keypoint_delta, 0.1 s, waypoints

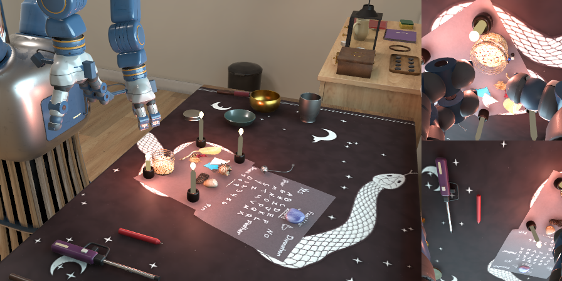R -265 367 813, 0 100 0, 36 0 93, 115, tips 0 -72 116, 15 70 117, -15 70 117. L -160 495 1015, 17 98 -12, -41 18 90, 23, tips 0 23 107, 15 -22 109, -15 -22 109. Camera 640, 1 48 88, 100 -2 0

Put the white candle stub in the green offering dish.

R500500500 L495529486505501495485498480t500501501i500500501m500500501
